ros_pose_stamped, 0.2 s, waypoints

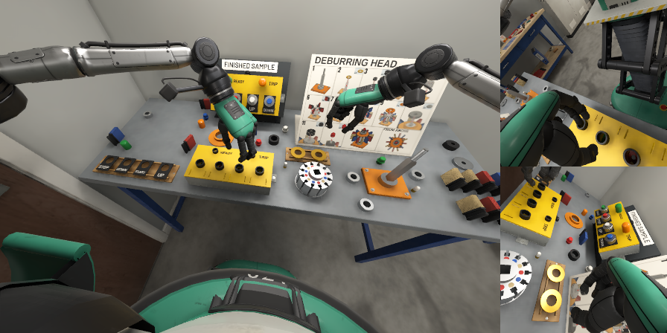R 545 -191 143, 0 1 -100, 36 93 1, 16, tips 15 25 124, 15 68 126, 6 44 74, -10 40 66, -21 39 60. L 405 99 144, 0 6 -100, 57 82 5, 40, tips 15 -19 124, 24 -74 125, 6 -74 125, -10 -40 65, -21 -39 60. Base. Head 9 49. Camera 113 11 488, 58 10 -81, 15 -99 -1
right_pose: {position: {x: 0.5447, y: -0.1908, z: 0.1428}, orientation: {x: 0.185, y: 0.983, z: 0.006, w: 0.001}}
right_gripper: {position: 0.0156}
right_thumb: {thumb_x: 0.0147, thumb_y: 0.0253, thumb_z: 0.1242}
right_index: {index_x: 0.0148, index_y: 0.0683, index_z: 0.1257}
right_middle: {middle_x: 0.0064, middle_y: 0.0435, middle_z: 0.0740}
right_ring: {ring_x: -0.0099, ring_y: 0.0401, ring_z: 0.0657}
right_little: {little_x: -0.0210, little_y: 0.0388, little_z: 0.0598}
left_pose: {position: {x: 0.4046, y: 0.0986, z: 0.1441}, orientation: {x: -0.297, y: -0.954, z: -0.030, w: 0.008}}
left_gripper: {position: 0.0397}
left_thumb: {thumb_x: 0.0153, thumb_y: -0.0194, thumb_z: 0.1237}
left_index: {index_x: 0.0238, index_y: -0.0741, index_z: 0.1250}
left_middle: {middle_x: 0.0062, middle_y: -0.0740, middle_z: 0.1251}
left_ring: {ring_x: -0.0100, ring_y: -0.0404, ring_z: 0.0655}
left_little: {little_x: -0.0212, little_y: -0.0386, little_z: 0.0598}
base: {forward: 0.0000, left: 0.0000, turn_left: 0.000}
head: {pan: 0.149, tilt: 0.859}

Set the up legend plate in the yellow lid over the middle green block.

right_pose: {position: {x: 0.5442, y: -0.1904, z: 0.1430}, orientation: {x: 0.184, y: 0.983, z: 0.006, w: 0.001}}
right_gripper: {position: 0.0150}
right_thumb: {thumb_x: 0.0146, thumb_y: 0.0254, thumb_z: 0.1242}
right_index: {index_x: 0.0146, index_y: 0.0678, index_z: 0.1257}
right_middle: {middle_x: 0.0063, middle_y: 0.0437, middle_z: 0.0742}
right_ring: {ring_x: -0.0099, ring_y: 0.0402, ring_z: 0.0652}
right_little: {little_x: -0.0207, little_y: 0.0388, little_z: 0.0599}
left_pose: {position: {x: 0.4042, y: 0.0989, z: 0.1440}, orientation: {x: -0.297, y: -0.955, z: -0.030, w: 0.008}}
left_gripper: {position: 0.0395}
left_thumb: {thumb_x: 0.0154, thumb_y: -0.0193, thumb_z: 0.1237}
left_index: {index_x: 0.0234, index_y: -0.0739, index_z: 0.1249}
left_middle: {middle_x: 0.0056, middle_y: -0.0744, middle_z: 0.1250}
left_ring: {ring_x: -0.0100, ring_y: -0.0404, ring_z: 0.0656}
left_little: {little_x: -0.0209, little_y: -0.0388, little_z: 0.0598}
base: {forward: -0.0079, left: -0.0028, turn_left: 0.042}
head: {pan: 0.148, tilt: 0.857}
